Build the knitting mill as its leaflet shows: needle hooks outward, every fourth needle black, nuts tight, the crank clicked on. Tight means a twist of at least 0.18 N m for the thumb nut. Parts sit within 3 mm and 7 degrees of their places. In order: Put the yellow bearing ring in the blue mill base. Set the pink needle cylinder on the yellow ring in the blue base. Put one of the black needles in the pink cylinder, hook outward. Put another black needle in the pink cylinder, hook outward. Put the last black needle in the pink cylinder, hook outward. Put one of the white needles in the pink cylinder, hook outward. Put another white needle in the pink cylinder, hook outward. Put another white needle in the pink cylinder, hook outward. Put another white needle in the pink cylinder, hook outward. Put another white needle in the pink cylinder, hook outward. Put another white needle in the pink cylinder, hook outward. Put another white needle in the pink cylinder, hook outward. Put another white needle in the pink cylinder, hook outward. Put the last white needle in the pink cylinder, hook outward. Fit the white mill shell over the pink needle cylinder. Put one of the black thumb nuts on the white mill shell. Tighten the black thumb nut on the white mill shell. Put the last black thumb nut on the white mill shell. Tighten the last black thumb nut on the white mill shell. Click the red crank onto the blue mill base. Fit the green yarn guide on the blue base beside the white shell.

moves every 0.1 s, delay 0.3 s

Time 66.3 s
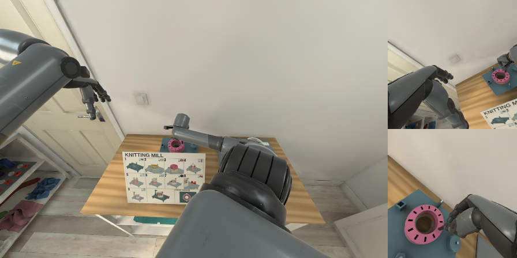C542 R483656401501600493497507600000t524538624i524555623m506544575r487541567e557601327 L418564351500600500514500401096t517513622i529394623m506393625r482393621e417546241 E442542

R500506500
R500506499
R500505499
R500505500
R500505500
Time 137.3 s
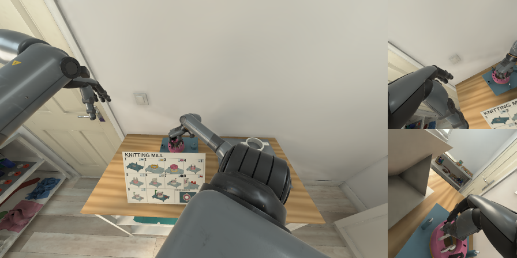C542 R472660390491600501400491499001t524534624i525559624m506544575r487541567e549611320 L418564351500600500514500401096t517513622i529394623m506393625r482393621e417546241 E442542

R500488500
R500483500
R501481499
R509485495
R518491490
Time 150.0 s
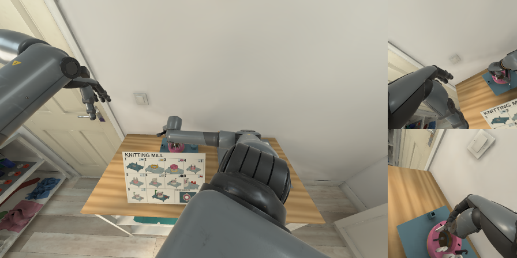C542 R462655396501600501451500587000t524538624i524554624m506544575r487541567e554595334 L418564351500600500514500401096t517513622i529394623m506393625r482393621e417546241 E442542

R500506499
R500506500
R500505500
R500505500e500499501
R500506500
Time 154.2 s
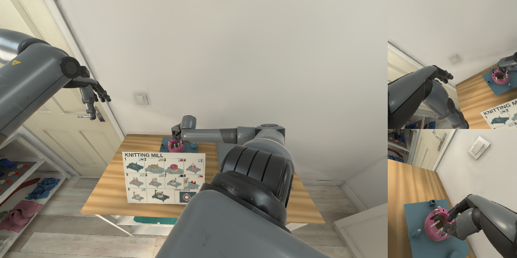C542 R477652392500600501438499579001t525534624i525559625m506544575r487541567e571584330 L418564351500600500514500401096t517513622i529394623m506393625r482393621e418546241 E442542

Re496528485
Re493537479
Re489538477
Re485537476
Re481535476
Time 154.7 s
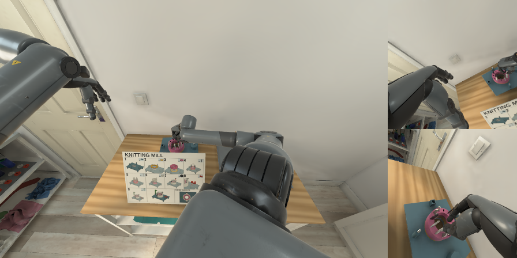C542 R477652392500600501439499579001t525534624i525559625m506544575r487541567e569594325 L418564351500600500514500401096t517513622i529394623m506393625r482393621e417546241 E442542

Re478533476
Re475531476
R500500500e471528477
Re468525477
R500500499e466522478
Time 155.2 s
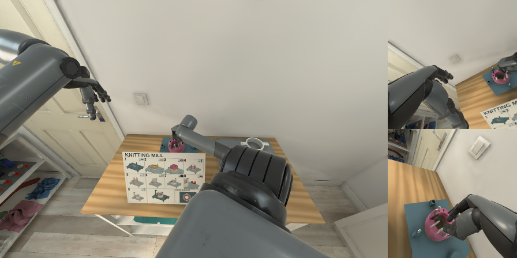C542 R477652392500600501439499579001t525534624i525559625m506544575r487541567e558612312 L418564351500600500514500401096t517513622i529394623m506393625r482393621e417546241 E442542

R500500499e464519479
Re461516480
Re470510486
R500501499
hold
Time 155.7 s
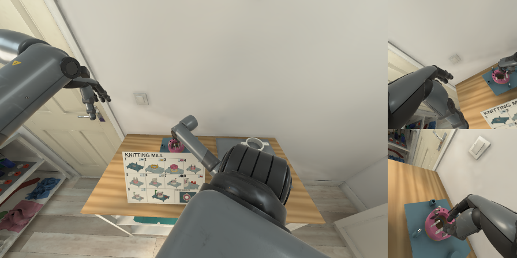C542 R477652392500600502439499579001t525534624i525559625m506544575r487541567e540624300 L418564351500600500514500401096t517513622i529394623m506393625r482393621e417546241 E442542

R501500500499500500500
hold
hold
R508501497500497500500
R521503494500494500500
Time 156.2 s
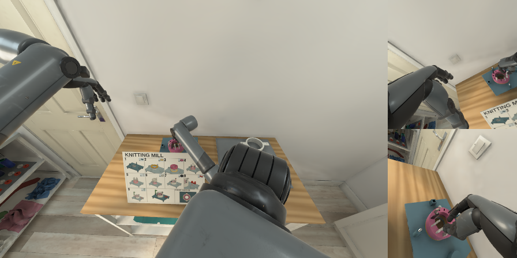C542 R477652392500600501439499579001t525534624i525559625m506544575r487541567e536625299 L418564351500600500514500401096t517513622i529394623m506393625r482393621e417546241 E442542

R538505490500489500500
R552506486500485500500
R558508481500483500500
R558508477500483500500e542488477
R556508474499482500500e538486475
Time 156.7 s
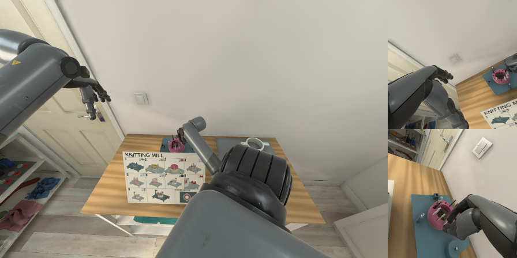C542 R492654388500600501427500569001t525534624i525559625m506544575r487541567e549623294 L418564351500600500514500401096t517513622i529394623m506393625r482393621e418546241 E442542

R555509471499482500500e536484475
R553509467499482500500
R551509464499482500500
R550509461499482500500
R549510459499483500500
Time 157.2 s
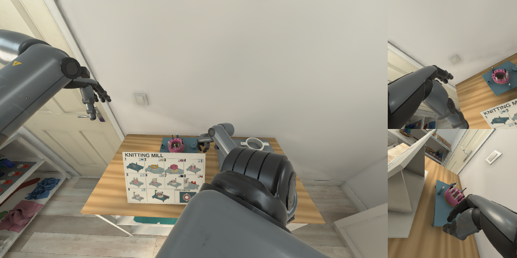C542 R522659373500600501409500541001t525534624i525559625m506544575r487541567e570615281 L418565351500600500514500401096t517513622i529394623m506393625r482393621e417546241 E442542

R546510459499483500500e517483473
R543511461499484500500e513485477
R534514470499487500500e508489484
R522517480499492500500
R511513490499496500500
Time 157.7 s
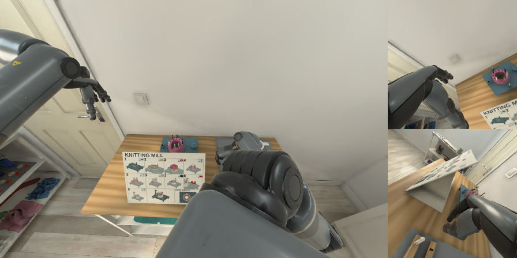C542 R548664352500600501401500510001t525534624i525559625m506544575r487541567e581605266 L418564351500600500514500401096t517513622i529394623m506393625r482393621e417546241 E442542

hold
hold
hold
Rt500496500i500503500
hold
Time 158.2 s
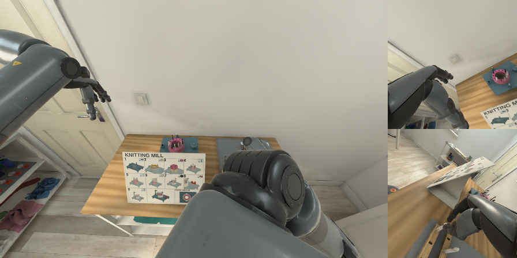C542 R554669347499600500400499502001t525534624i525559625m506544575r487541567e582604263 L418565351500600500514500401096t517513622i529394623m506393625r482393621e417546241 E442542

Rt500497500i500503500
Ri500502500
hold
hold
hold
hold
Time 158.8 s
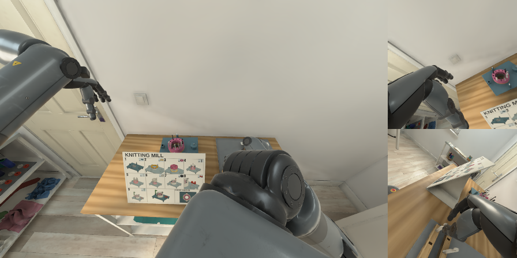C542 R554669347500600500400500502006t524531624i525563625m506544575r487541567e582604264 L418565351500600500514500401096t517513622i529394623m506393625r482393621e417546241 E442542

hold
R499505500500501500500
R498510500499502499500
R498512500
R499512500500501500500
R500507500
hold
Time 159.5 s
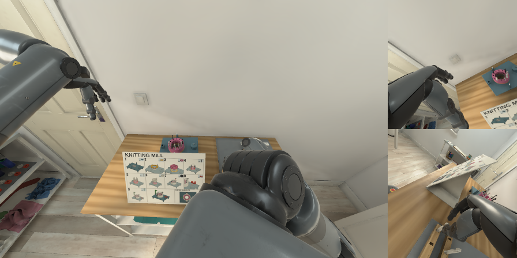C542 R553672347500600499400500504006t524531624i525563625m506544575r487541567e581605264 L418565351500600500514500401096t517513622i529394623m506393625r482393621e417546241 E442542

hold
R500500499t500506500i500497500
Ri500495499
Rt500506500i500495499
Rt500505499i499494498
Ri500495498
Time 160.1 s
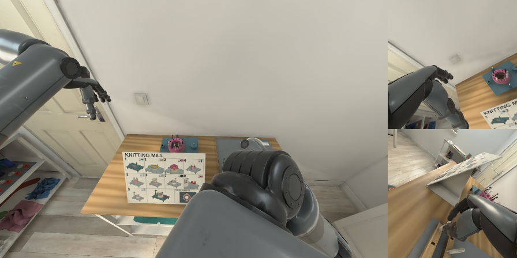C542 R553674347500600500400500505001t525535624i525560624m506544575r487541567e581606264 L418565351500600500514500401096t517513622i529394623m506393625r482393621e417546241 E442542

Ri500495499
Rt500502500i500495499
Rt500504499
Rt500506499i499494498
Rt501508498
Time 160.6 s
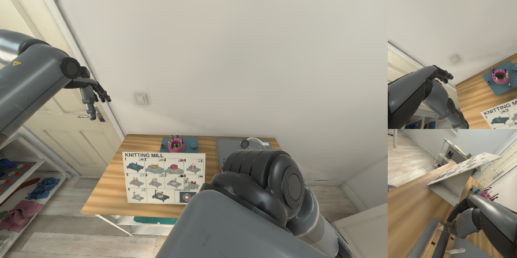C542 R553674347500600500400500505000t524538624i524555623m506544575r487541567e581606264 L418565351500600500514500401096t517513622i529394623m506393625r482393621e417546241 E442542

hold
Rt501507498
R500499500
R500496500
R500492500
R500487500
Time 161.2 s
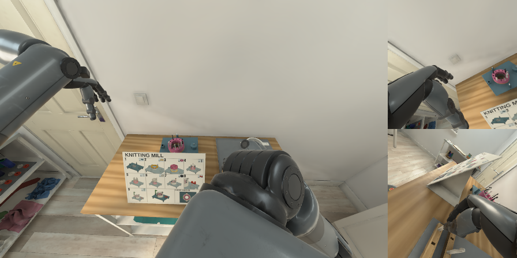C542 R553674347500600500400500505000t525539624i524555623m506544575r487541567e581606264 L418565351500600500514500401096t517513622i529394623m506393625r482393621e417546241 E442542

R500482500
R500479500
R500478500
R499476500
R496475502500502500500
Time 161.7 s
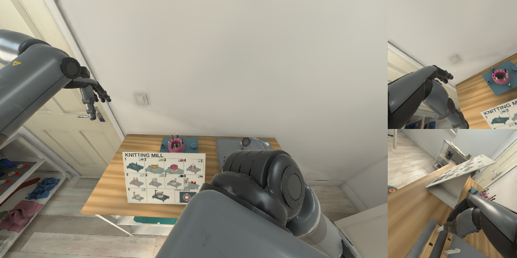C542 R553668347500600500400500505000t525539624i524555623m506544575r487541567e583604263 L418565351500600500514500401096t517513622i529394623m506393625r482393621e417546241 E442542

R484473510500508500500
R470472517500514500500
R458476524500519500500
R452483527500521500500e485519515
R450486529500522500500e480522518
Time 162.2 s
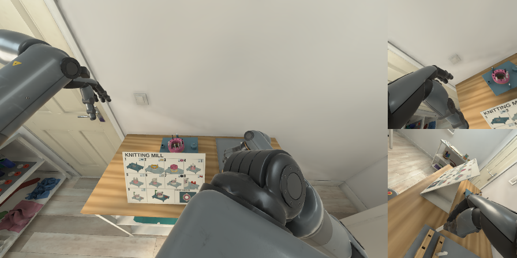C542 R548654350500600500401500513000t525539624i524555623m506544575r487541567e583603264 L418565351500600500514500401096t517513622i529394623m506393625r482393621e417546241 E442542

R450487529501523500500e477522521
R450486529501523500500e474522524
R451486528501523500500e470522528
R450486528501523500500
R450487529500523500500
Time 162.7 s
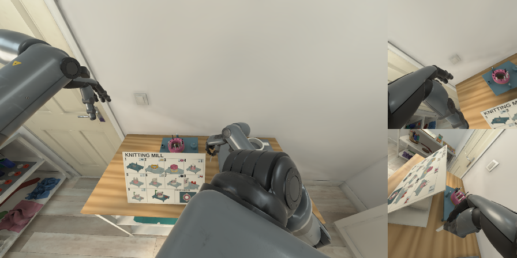C542 R523645364501600500414501551000t525539624i524555623m506544575r487541567e573614275 L418565351500600500514500401096t517513622i529394623m506393625r482393621e417546241 E442542

R450487529500523500500
R450487529501523500500
R450487528501523499500
R451487528500523499500
R452487527500522500500
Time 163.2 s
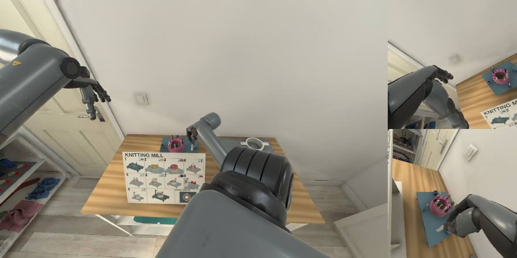C542 R496637380500600499443501582000t525539624i524555623m506544575r487541567e552623293 L418565351500600500514500401096t517513622i529394623m506393625r482393621e417546241 E442542

R455488525501521500500
R465492520501516499500
R477495513500511499500
R489498506500505500500
hold
